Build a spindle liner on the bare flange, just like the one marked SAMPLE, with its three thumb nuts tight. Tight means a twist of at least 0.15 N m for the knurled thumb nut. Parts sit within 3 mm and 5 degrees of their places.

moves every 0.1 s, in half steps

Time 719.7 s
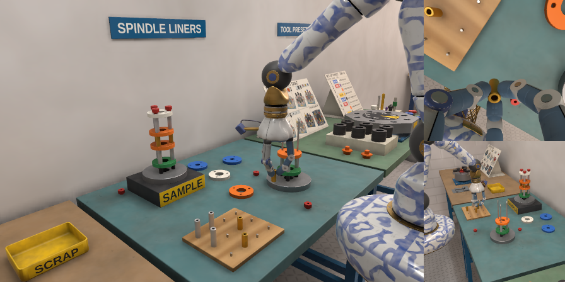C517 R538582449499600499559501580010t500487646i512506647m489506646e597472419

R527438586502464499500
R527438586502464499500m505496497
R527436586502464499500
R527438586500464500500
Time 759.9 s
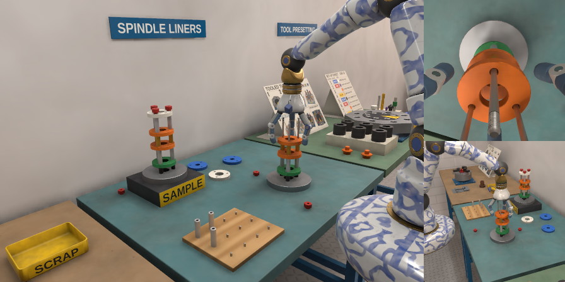C517 R560577500499600500433500575096t500444647i548528647m452528647e607479443

R500474500t500512500i491495500m510494500
R500464500t500512500i490494500m510494500
R499460498t500511500i490494500m510494500
R497442495499502498500t500511500i489494500m510494500
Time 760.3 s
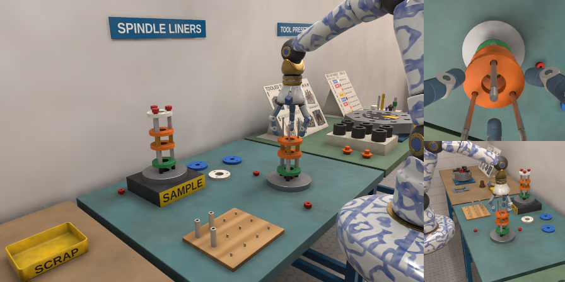C517 R560569500499600500434499575070t500458647i538521647m463522647e607477440

R491426489499504498500t500512500i489494500m510494500
R479422475500508500500t500512500i489494500m510494500
R466432462500514500500t500513500i489493500m511494500
R450452446500518500500t500512500i489493500m511494500
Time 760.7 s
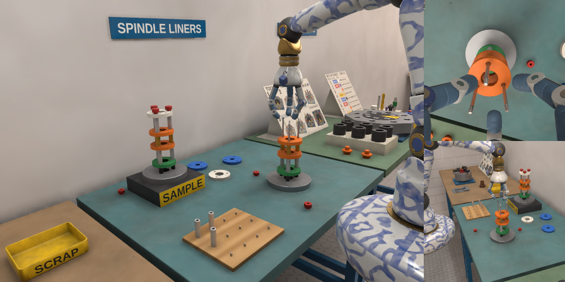C517 R555554494499600501440499580041t500473647i525514647m474515647e607474433

R438476434499522498500t500506500i494497500m506496500
R431498425497526499500t500504500i495497500m505497500
R429512421498528501500t500503499i496498498m503498499
R429522421500528500500t500507498i491495496m508496497
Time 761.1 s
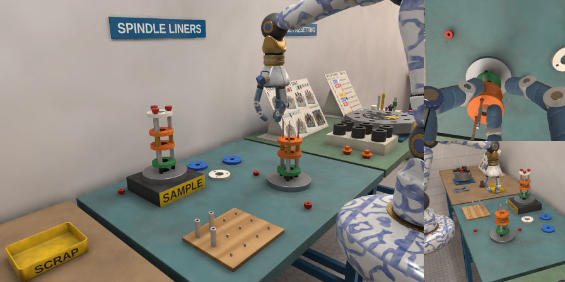C517 R540554478500600500456500590027t500479646i518510646m481511646e603473428

R430530423500528500500t500501500i499500500m502499500
R430536423498528501500t500498501
R432540424498528501500e473508509
R433542425501528502500
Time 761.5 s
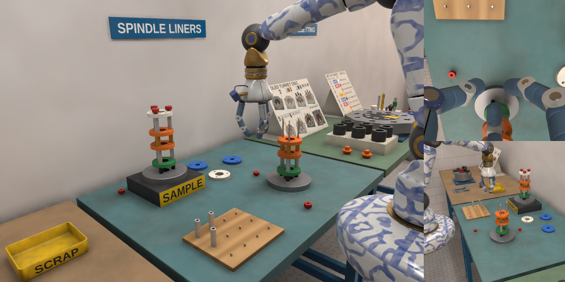C517 R526562462500600500475500597025t500479647i518510647m483510647e597474428

R434546430501528502500i501500500
R435552429498528501500
R437556432498528501500
R438560434499526503500
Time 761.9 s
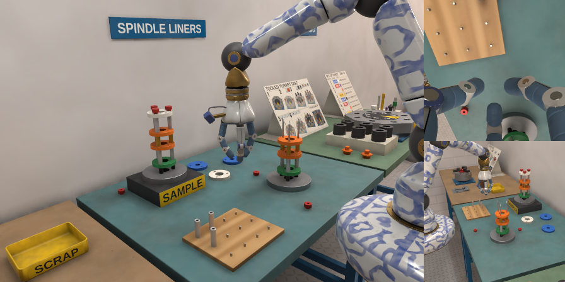C517 R512573447500600500495500600026t500479647i518510647m482510647e587478431

R440562433501526502500
R441564435501528502500
R442564437501526502500
R449562444499524503500
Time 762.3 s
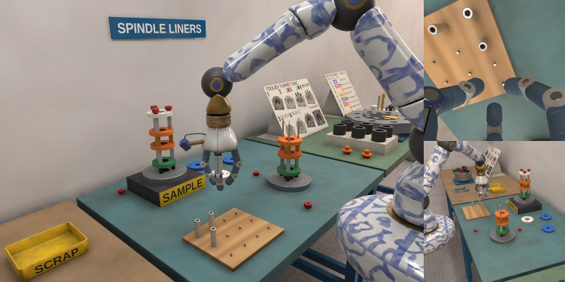C517 R500587433501600500513500599026t500479647i518510647m482510647e573484430

R457558454499520503500
R470550469501514502500e461528500
R483542482501508502500
R493534492
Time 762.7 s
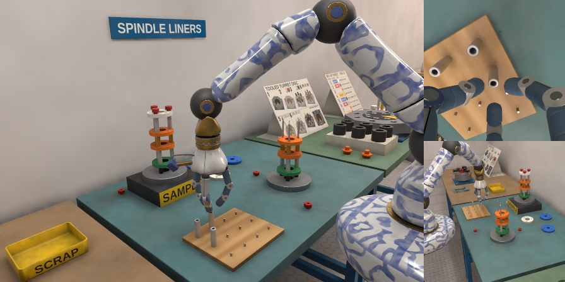C517 R495597427500600500523500597026t500479647i518510647m482510647e564490430

R499530498
R500528500
R500524500
R500514500
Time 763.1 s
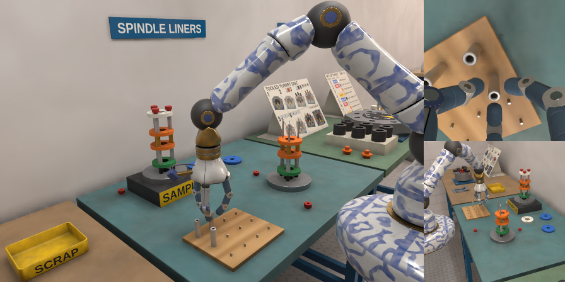C517 R495602427500600500523500597026t500479647i518510647m482510647e562493430

hold
R500500500
hold
Rt500504500i497499500m502499500
Rt500506500i495497500m504498500
R500502500
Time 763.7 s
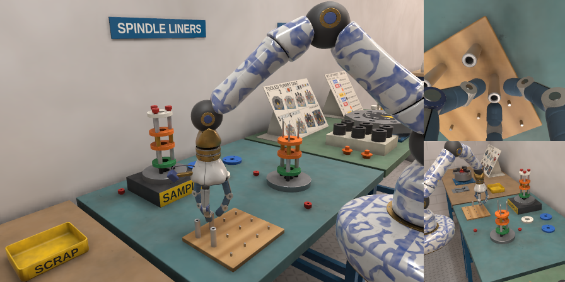C517 R494603427499600500523500597022t500482647i516510647m484509647e561493430

Rt500506500i495497500m504497500
Rt500506500i495497500m504497500
Rt500506500i495497500m504497500
Ri495497500m505497500
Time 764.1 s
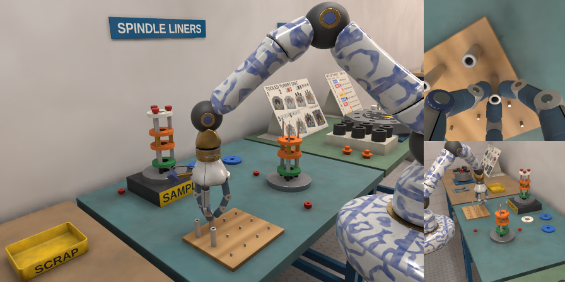C517 R494603427499600500522500597011t500488648i512507647m487507647e561493430

Rt500503498i496498498m504498498
Rt500505497i494496496m507496496
R500498500
R500490500i494497496
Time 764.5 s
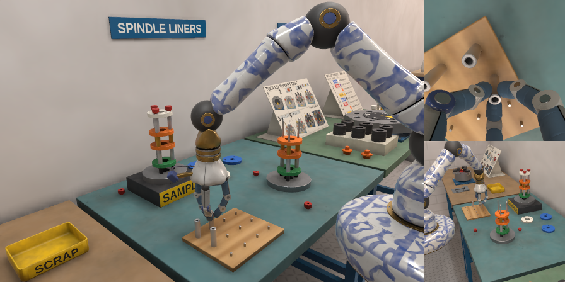C517 R494603427500600500523500597009t500488647i511506647m488507647e561493430

R501480502
R502476503
R507474508
R519464524500502500500
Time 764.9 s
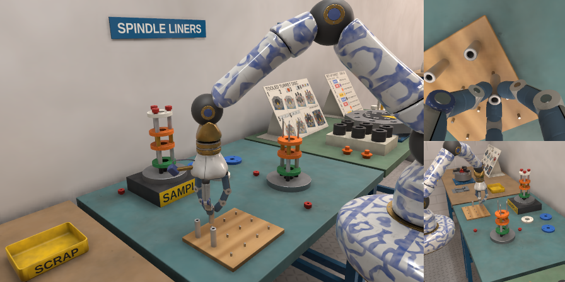C517 R495598428499600500522500597009t500489647i511506646m488507647e563491430

R533454541
R545446557499502498500
R554442568499502498500
R557442573
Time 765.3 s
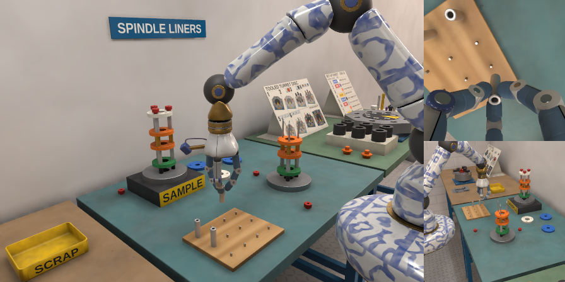C517 R503588439499600500524500597009t500489647i511506646m488507647e574484431

R559442574500502500500
R559442574499504498500
R559444577e553480504
R559444577e549484504
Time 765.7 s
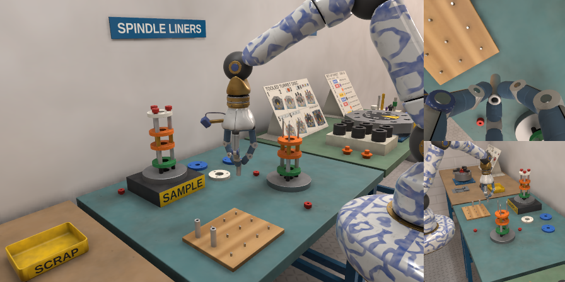C517 R516576454499600500526501597009t500489647i511506646m488507647e586478431

R558444575500502500500i495498497
R558442575502504499500
R558444575
R558444575499502498500
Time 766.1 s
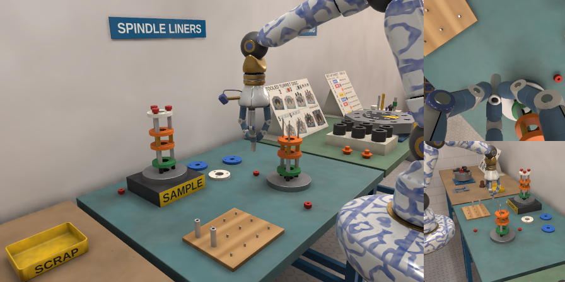C517 R528564470499600500527500596009t500489647i511506646m488507647e595475431

R559444574499502498500
R559444574
R558446575502504499500
R559446577
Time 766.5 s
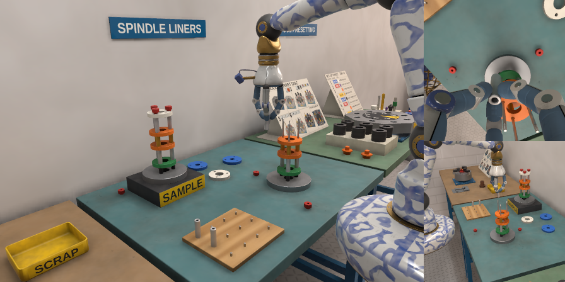C517 R540552486499600500529500596009t500489647i511506646m488507647e599475432

R559448577
R555454570499502498500
R547464561i495498499m507496496
R536478546
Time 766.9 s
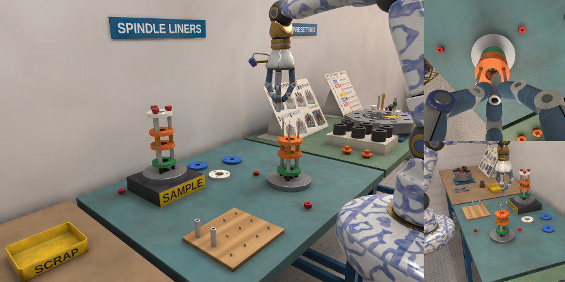C517 R552542501499600499530501595009t500489647i511506646m488507647e601476436

R526492533502502499500
R516506519
R505516509t500504498i495499498m505496497
R500514500i496499498m505497497
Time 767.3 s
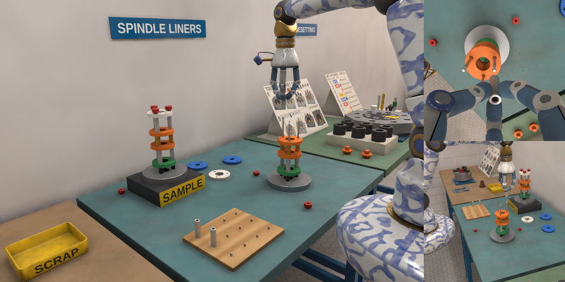C517 R555543506500600500531500595010t500489647i511507647m488507647e602477439

hold
Rt500503498
hold
hold
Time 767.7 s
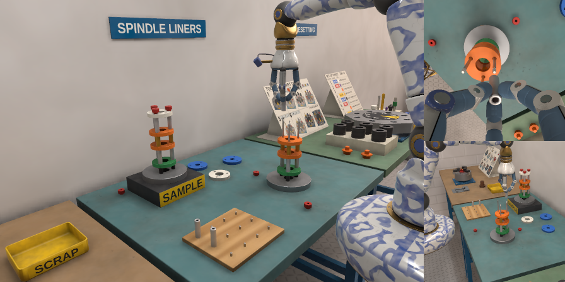C517 R555543505500600500531500595010t500489647i511507647m488507647e602477439

R500506500503500501500
R501514497505500501500
R501518497
R501520497
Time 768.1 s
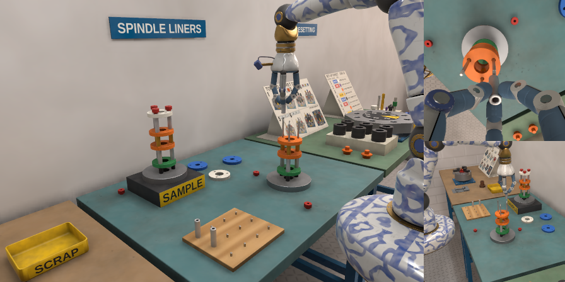C517 R555546505499600503531498595010t500489646i511507647m488507647e602476437

R500518500
R500514500
R500512500
R500514500
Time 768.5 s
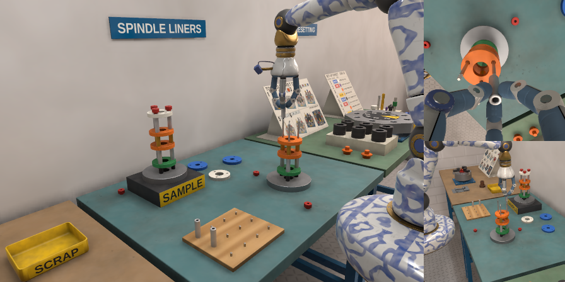C517 R555549505499600503531498595010t500489646i511507647m488507647e602477437

R500524500e507502508
R500536500
R501548502
R500552500
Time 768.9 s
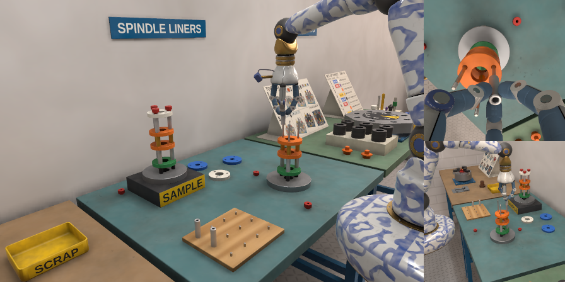C517 R555557505499600502531498595010t500489646i511507647m488507647e603477439

R500546500t500503499i496497498
R500534500m506497497
R500524500m507497497
R499516498t500504498i495498497
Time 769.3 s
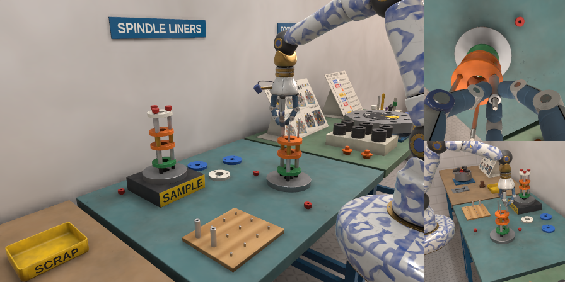C517 R555564505499600502531498595010t500488647i511506647m488507647e602478441

R500508500
R500502500
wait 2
R500500500t500502499i498499499m503498498
R500502500t500499500i499500500m500499500
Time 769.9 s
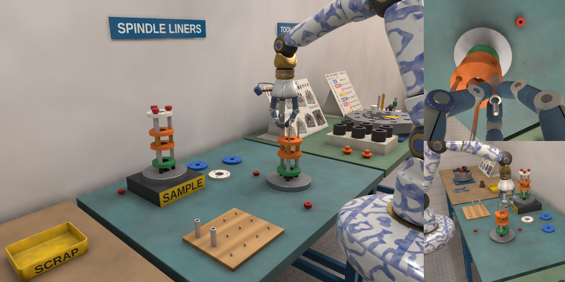C517 R555566505499600503531498595010t500489646i511506647m488507647e602478441

Ri501500500m499500500
Rt500498500i502501500m499501500
Rt500498500i502501500m498502500
Rt500497500i503502500m498502500
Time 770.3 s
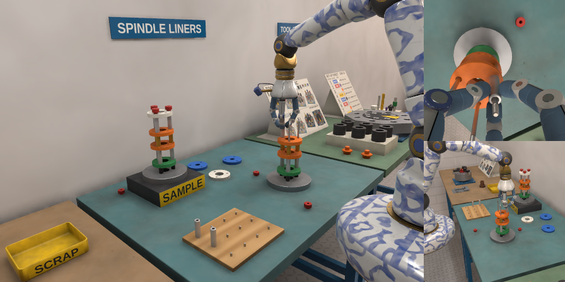C517 R555566505499600503531498595014t500486647i513507647m486508647e602478441

Rt500493500i505503500m495503500
Rm497502500
hold
Rt500499500i501501500
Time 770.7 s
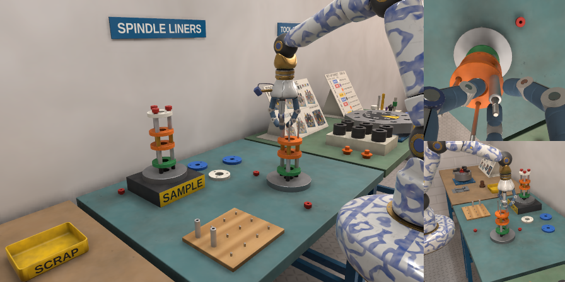C517 R555566505499600503531498595024t500480647i517510647m483510647e602478441

R500490500t500499500i501501500m499500500
R500478500
R499468498
R498464497
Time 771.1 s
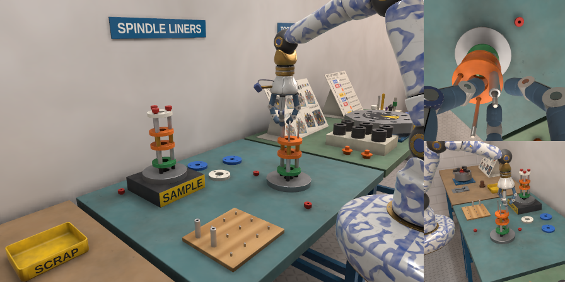C517 R555562505499600503531498595026t500479647i518511647m482510647e602478440

R490462483
R478462466
R464470442
R452482422
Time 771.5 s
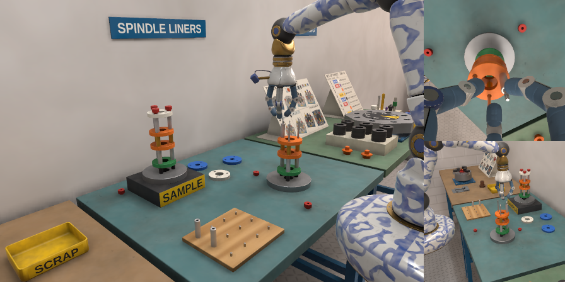C517 R551555498499600503531498595026t500479647i518511647m482510647e602475435

R445496409
R443504406
R441512407497498499500
R441516407
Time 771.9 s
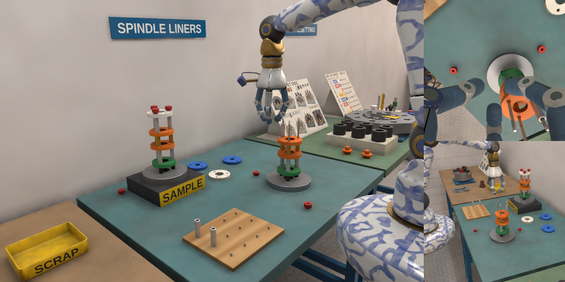C517 R539555479499600503531498595026t500479647i518511647m482510647e600473427

R444522408
R445526409
R445532409
R443536410498498501500
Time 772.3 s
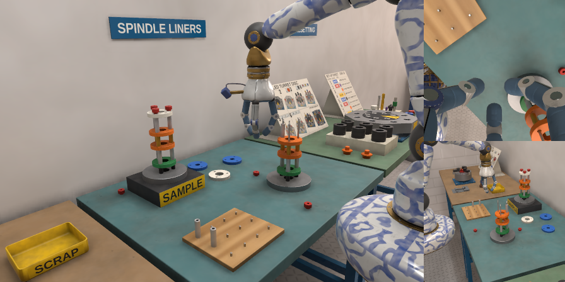C517 R527561460500600502530498595026t500479647i518511647m482510647e596473423

R446538411
R448542415e468512512
R449546416498500501500e461516513
R447550417
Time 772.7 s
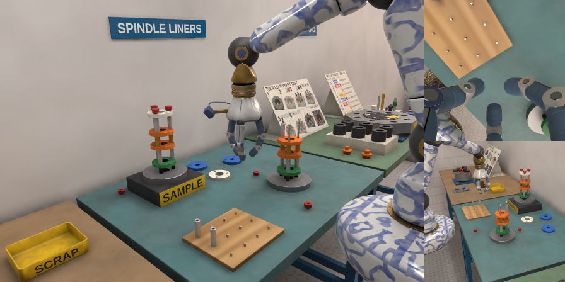C517 R516570441500600502530498595026t500479647i518511647m482510647e589475425

R447552417498498501500
R450554418
R451558420
R452560422498500501500
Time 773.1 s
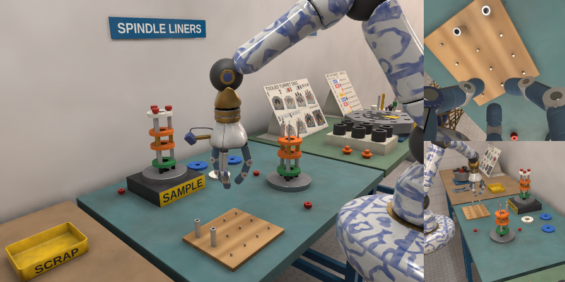C517 R505581424500600501529499596026t500479647i518511647m482510647e577480425

R456558428
R461556437
R471548454
R480542470
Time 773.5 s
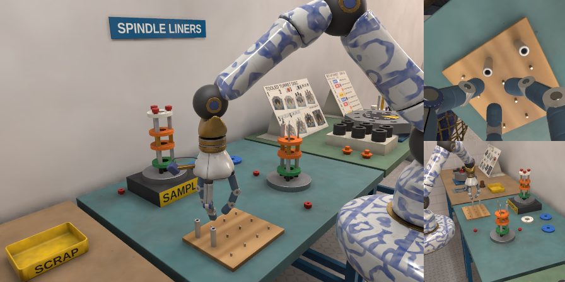C517 R497593411500600500529499596026t500479647i518511647m482510647e565487423

R490534487
R497530495
R500528500
R501526502e490512511
